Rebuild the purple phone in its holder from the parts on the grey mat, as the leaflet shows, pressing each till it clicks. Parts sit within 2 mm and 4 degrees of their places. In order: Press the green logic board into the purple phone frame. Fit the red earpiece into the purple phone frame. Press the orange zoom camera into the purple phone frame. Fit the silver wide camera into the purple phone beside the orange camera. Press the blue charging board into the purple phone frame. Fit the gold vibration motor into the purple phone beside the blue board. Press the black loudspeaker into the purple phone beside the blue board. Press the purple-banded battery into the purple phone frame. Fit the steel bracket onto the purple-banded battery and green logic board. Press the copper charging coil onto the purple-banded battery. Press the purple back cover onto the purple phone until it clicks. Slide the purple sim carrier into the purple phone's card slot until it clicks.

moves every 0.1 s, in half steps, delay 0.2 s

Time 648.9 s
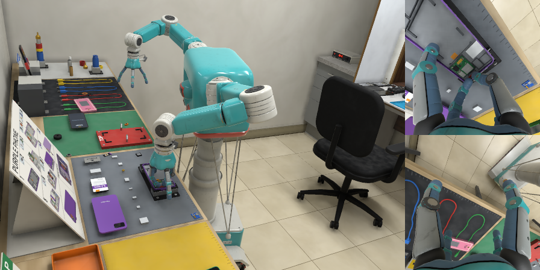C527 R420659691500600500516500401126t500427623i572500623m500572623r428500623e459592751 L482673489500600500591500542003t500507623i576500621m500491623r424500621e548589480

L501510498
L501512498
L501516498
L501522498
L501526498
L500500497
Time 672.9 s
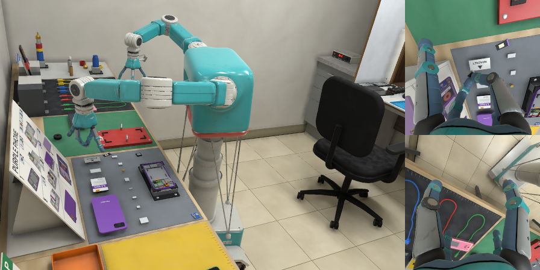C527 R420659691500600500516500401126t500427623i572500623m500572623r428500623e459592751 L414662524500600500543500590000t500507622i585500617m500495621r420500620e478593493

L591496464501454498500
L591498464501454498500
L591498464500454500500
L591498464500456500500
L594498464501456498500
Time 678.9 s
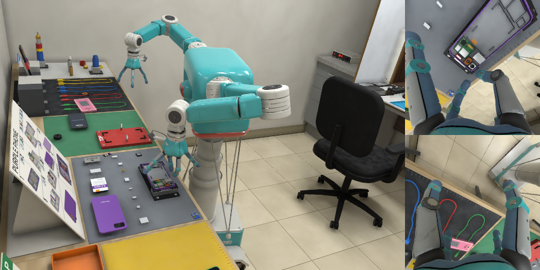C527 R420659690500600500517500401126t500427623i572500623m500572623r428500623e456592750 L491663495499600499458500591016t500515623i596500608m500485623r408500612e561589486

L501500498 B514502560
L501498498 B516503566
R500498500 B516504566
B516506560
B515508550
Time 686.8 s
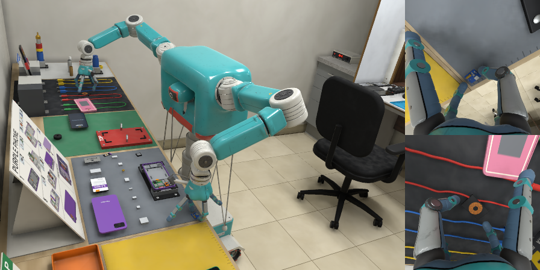C527 R359675690500600492400500509062t500462623i592500612m500538623r408500612e416594730 L512680465501600500445501584033t500523623i596500608m500477623r408500612e572592486

hold
Lt500495500m500505500
hold
Lt500495500m500505500
Lt500495500m500505500
Lt500495500m500505500
Lt500495500m500505500
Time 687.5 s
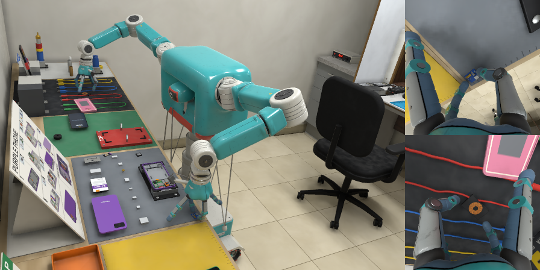C527 R359675690500600492400500509062t500462623i592500612m500538623r408500612e416594730 L512680465501600500445501584023t500518623i596500608m500482623r408500612e572592486

Lt500495500m500505500
Lt500495500m500506500
Lt500498500m500504500
Lt500496498i499500501m500506497
Lt500493495i495500504m500511493r499500499
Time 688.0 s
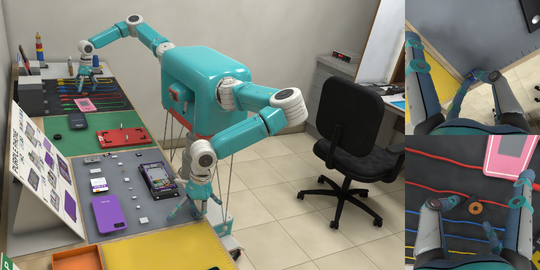C527 R359675690500600492400500509062t500462623i592500612m500538623r408500612e416594730 L512680465501600500445501584012t500512624i596500608m500487624r408500612e572592487

Lt500491494m500513492r502500502
Lt500491495i495500504r504500503
Li495500504r504500503
Li495500504r504500503
Li494500504r504500503
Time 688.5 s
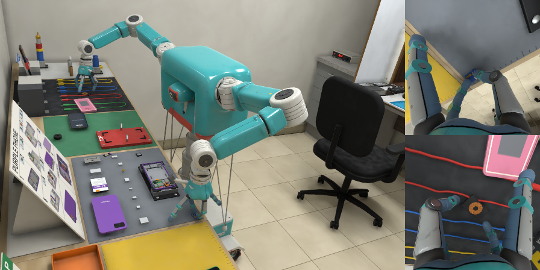C527 R359675690500600492400500509062t500462623i592500612m500538623r408500612e416594730 L512680465501600500445501584013t500513623i591500613m500487624r412500615e572592487

Li494500504
L500492500i494500504r502500501
L502478501i494500503
L500458503499496502500
L494438508499492502500i496500502
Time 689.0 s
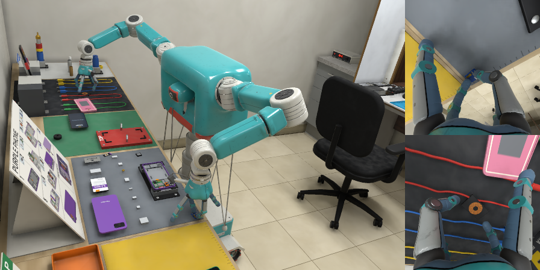C527 R359675690500600493400500509062t500462623i592500612m500538623r408500612e416594730 L512678465501600500446501584013t500513623i582500619m500487624r417500619e573591487

L485432521502482501500i495500502
L472438539502466501500
L464456555500452500500
L456474562500444500500
L455490564502440501500
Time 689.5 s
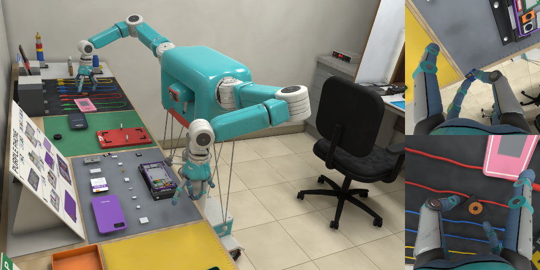C527 R359675690500600492400500509062t500462623i592500612m500538623r408500612e416594730 L507663473500600500427500568013t500513623i576500622m500487624r420500620e575589489

L455496564502438501500
L459498562500438500500
L459498562500438500500
L456498562502438501500
L456498562502438501500e443494484
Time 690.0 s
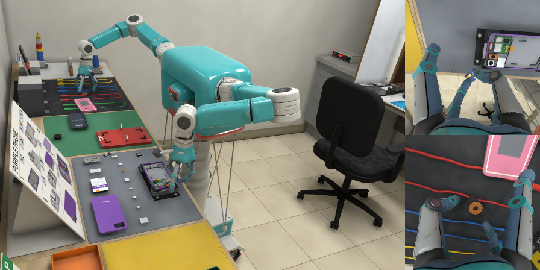C527 R359675690500600492400500509062t500462623i592500612m500538623r408500612e416594730 L495662489500600500402500519013t500513623i575500622m500487624r420500620e565590484

L455498564502440501500e437494485
L454496568499444502500
L453498570500452500500
L452498569502464501500
L454502565502478501500
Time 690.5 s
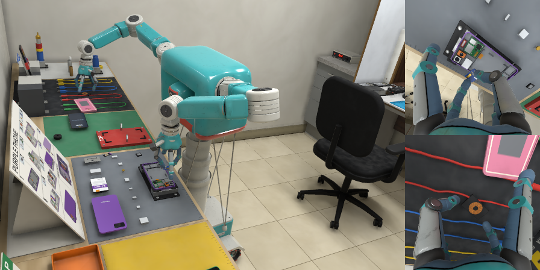C527 R359675690500600492400500509062t500462623i592500612m500538623r408500612e416594730 L482662507500600500405500468013t500513623i575500622m500487624r420500620e547590480

L459508562500490500500
L467516550
L477524533
L489526519
L497522508e484504501
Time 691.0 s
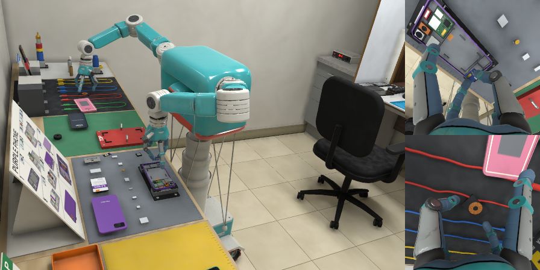C527 R359675690500600492400500509062t500462623i592500612m500538623r408500612e416594730 L472666521500600500409500458013t500513623i575500622m500487624r420500620e528592479

L500512503e496504499
L500504500e497502500
hold
hold
L502496501
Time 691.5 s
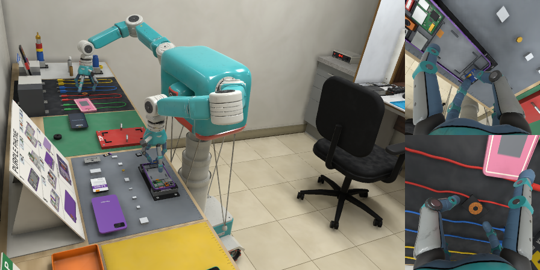C527 R359675690500600492400500509062t500462623i592500612m500538623r408500612e416594730 L471670522500600500409500458013t500513623i575500622m500487624r420500620e525593479

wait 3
L502500501
L502504501
L503506502
L503506502
L504508501
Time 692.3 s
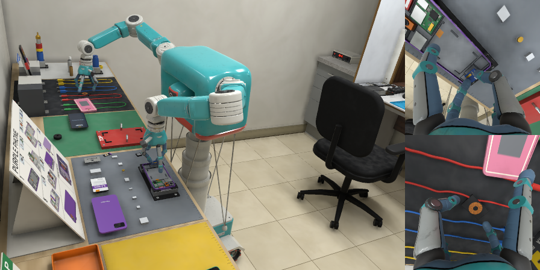C527 R359675690500600492400500509062t500462623i592500612m500538623r408500612e416594730 L471671522500600500409500458013t500513623i575500622m500487624r420500620e525594479

L503508500
L500508500
L500510500
L502510501
L502512501
